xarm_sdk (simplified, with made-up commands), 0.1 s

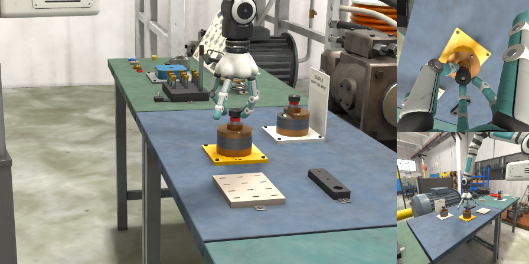R 529 -30 119, 0 0 -100, 86 -52 0, 39, tips 0 -28 147, 113 -37 129, 16 22 147, -16 22 147, -112 -36 129. Base. Camera -222 -1446 542, 40 87 -29, 91 -41 2
arm.set_servo_cartesian([528.6, -30.1, 119.3, 179.8, 0.1, 58.9])
arm.set_gripper_position(211)
arm.move_thumb(0.0, -27.5, 146.5)
arm.move_index(112.6, -36.9, 129.3)
arm.move_middle(16.4, 22.4, 146.8)
arm.move_ring(-16.5, 22.1, 146.8)
arm.move_little(-112.5, -36.5, 129.4)
base.move(0.0, 0.0, 0.0)

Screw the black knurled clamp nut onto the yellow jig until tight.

arm.set_servo_cartesian([528.5, -29.4, 119.6, 179.9, 0.1, 84.9])
arm.set_gripper_position(212)
arm.move_thumb(0.0, -27.9, 146.6)
arm.move_index(111.9, -36.6, 129.6)
arm.move_middle(16.0, 22.4, 146.8)
arm.move_ring(-16.4, 22.2, 146.8)
arm.move_little(-112.1, -36.7, 129.7)
